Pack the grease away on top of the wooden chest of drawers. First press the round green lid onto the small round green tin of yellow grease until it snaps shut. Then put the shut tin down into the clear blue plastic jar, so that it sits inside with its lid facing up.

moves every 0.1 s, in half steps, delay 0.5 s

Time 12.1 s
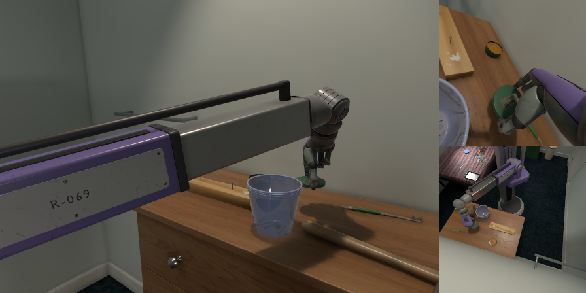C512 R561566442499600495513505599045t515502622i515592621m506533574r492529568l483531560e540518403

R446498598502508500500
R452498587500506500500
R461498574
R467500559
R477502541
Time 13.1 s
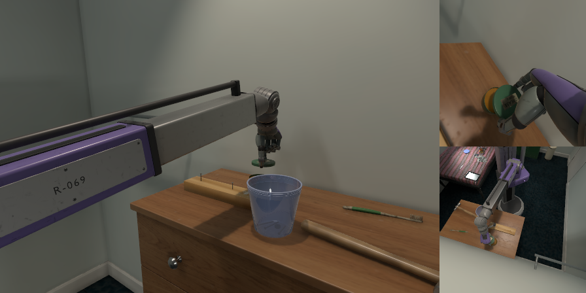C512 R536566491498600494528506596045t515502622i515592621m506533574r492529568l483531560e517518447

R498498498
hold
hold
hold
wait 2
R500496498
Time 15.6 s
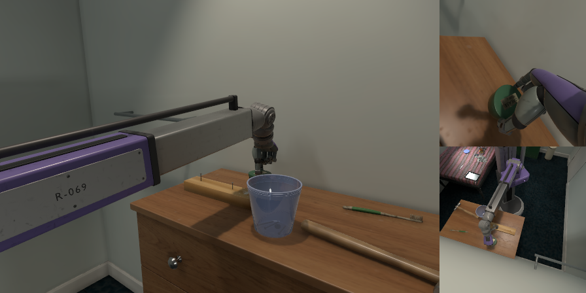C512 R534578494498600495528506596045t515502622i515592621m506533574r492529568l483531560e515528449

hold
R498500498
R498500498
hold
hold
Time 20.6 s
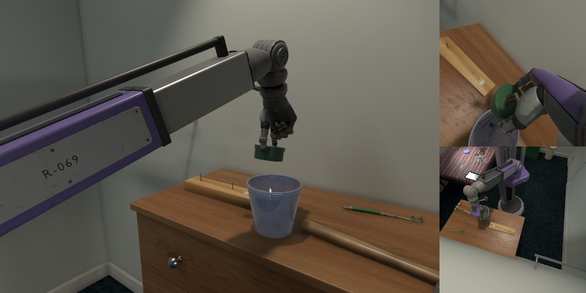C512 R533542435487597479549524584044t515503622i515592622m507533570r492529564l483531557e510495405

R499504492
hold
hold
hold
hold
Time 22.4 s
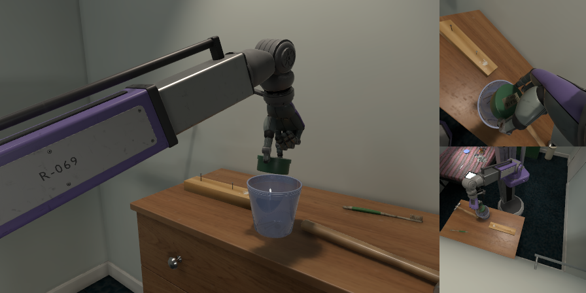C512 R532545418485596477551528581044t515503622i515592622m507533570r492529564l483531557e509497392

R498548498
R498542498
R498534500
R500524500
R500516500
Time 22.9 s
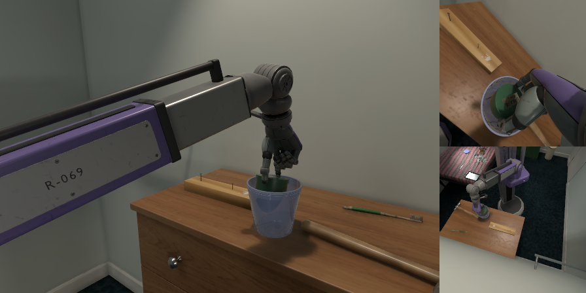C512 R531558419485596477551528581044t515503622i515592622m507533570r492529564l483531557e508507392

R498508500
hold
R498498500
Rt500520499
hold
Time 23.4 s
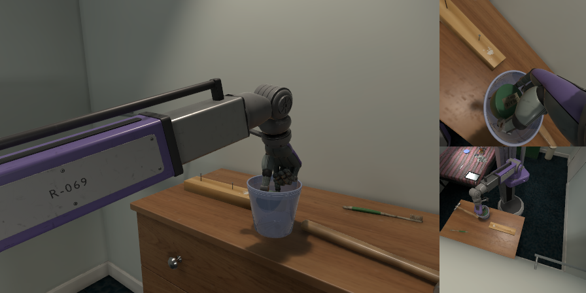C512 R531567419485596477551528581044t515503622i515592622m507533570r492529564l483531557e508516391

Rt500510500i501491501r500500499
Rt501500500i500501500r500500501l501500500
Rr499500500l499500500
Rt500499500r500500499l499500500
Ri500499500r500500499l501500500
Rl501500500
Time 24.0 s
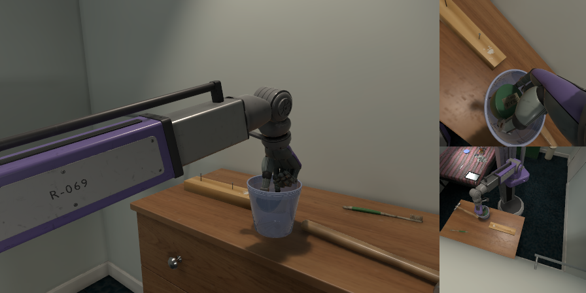C512 R531568419485596477551528581044t515503622i515592622m507533570r492529564l483531557e507517391

hold
hold
Rt500498500i500501500m500500505r500500503l500500502
Rm500501510l500500508
Rt500499500m500502511r499501509l501499508
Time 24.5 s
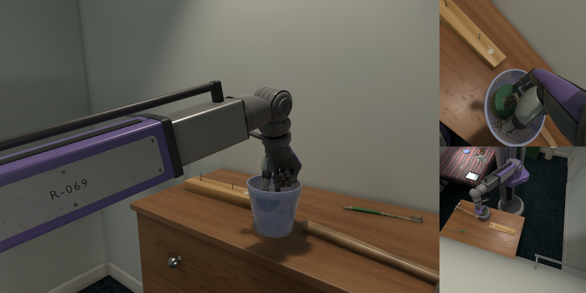C512 R531568419485596477551528581047t515501622i515594621m507533570r492529564l482531557e507517391

R498494500m500502508l500501508
Rt500497500i500503499r499502506l500501505
Rm500501502
Rl501501502
R500498500
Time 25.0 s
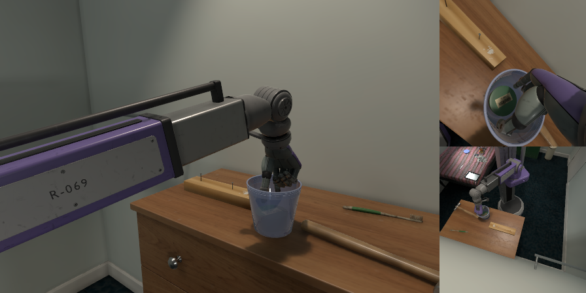C512 R531568419485596477551528581048t515500622i515593621m507533573r492529566l482531558e508517391

Rt500496499i500503499
Ri500504499
hold
Rt500496500i500505499
hold
Rt500495500i500506499
R498496500
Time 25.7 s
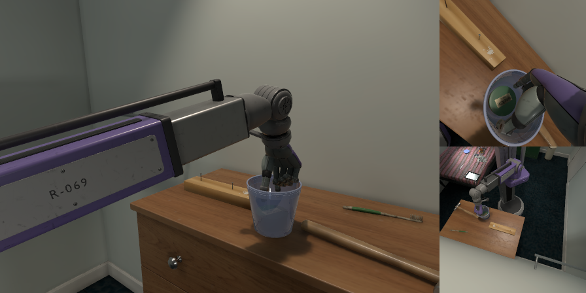C512 R531567419485596477551528581050t515500622i515594621m507535583r491531576l482532568e508516392

R498482500t500495499
R498466500i499507498
R498444500t500494499
R500430498
R500416498t500499500i500501500m500501503r500500502l500501503
R501410496t500505501i501496501l500501502
R502412488t500503501i501498501l500501502
R506420477t500497500i501503499
R510438467t500493499i500506498m500500501
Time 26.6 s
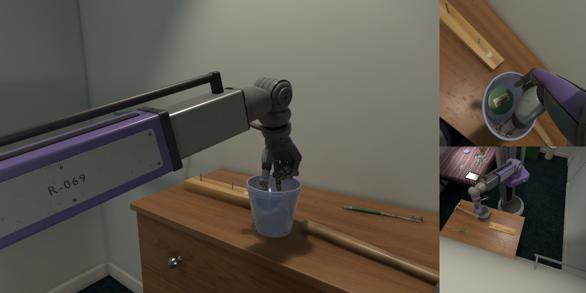C512 R531562419485596477551528581054t515497622i515598620m507535583r491531576l482532568e508511392

R511454463t500493499l501500501
R510470467t500496500
R506480475
R504490487
R501496494
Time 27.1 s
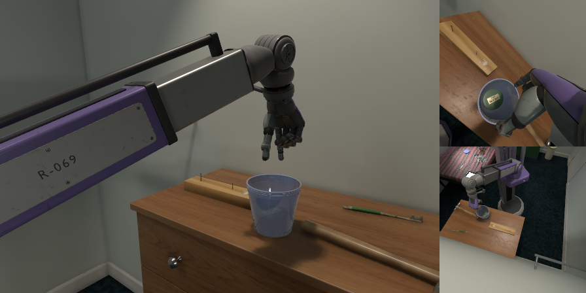C512 R532543417485596477551527581054t515498623i516597620m507536586r491531578l482532570e509494390

hold
hold
hold
hold
hold
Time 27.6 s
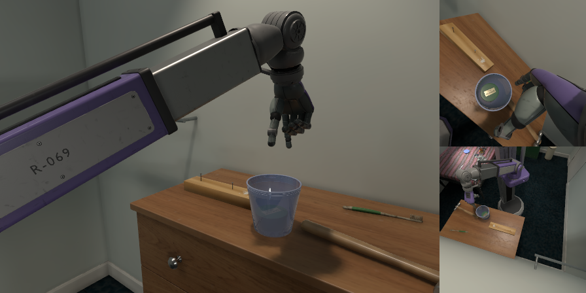C512 R534534409485596477551527582065t515490622i515603619m507536587r491531578l482532570e511488384

hold
hold
hold
hold
hold
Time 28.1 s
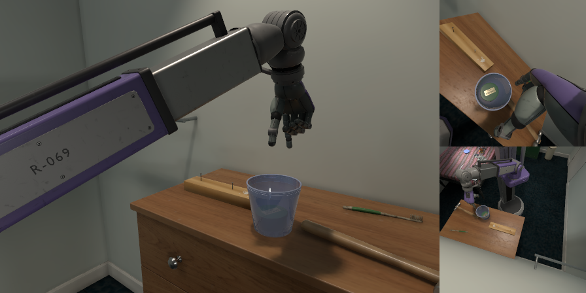C512 R534534409485596477551528581065t515490622i515603619m507536587r491531578l482532570e511488384

hold
hold
hold
hold
hold
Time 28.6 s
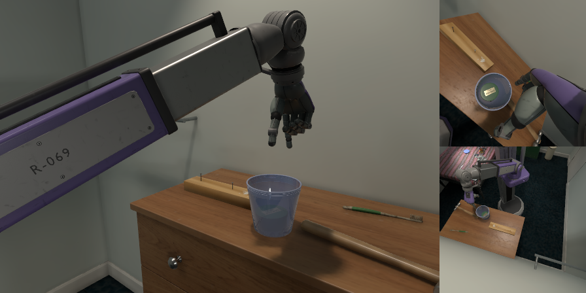C512 R534534409485596477551528581065t515490622i515603619m507536587r491531578l482532570e511488384

done
